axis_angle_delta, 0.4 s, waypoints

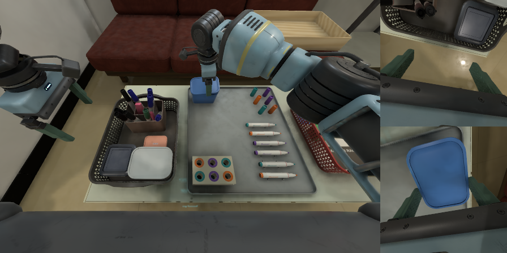R 735 -75 93, 12 -13 -98, 99 1 12, 91. L 501 302 185, 0 0 -100, -100 -1 0, 110. Base. Head 0 60. Camera 310 0 466, 50 0 -87, 0 -100 0

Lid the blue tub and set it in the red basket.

right position: 0.4 -0.4 -1.0; rotation: 0.73 0.68 0.00 8.1; gripper: 8.0
left position: -0.1 0.0 0.0; rotation: 0.99 -0.08 -0.09 0.5
base: 0.0 0.0 0.0
head: -0.1 0.0
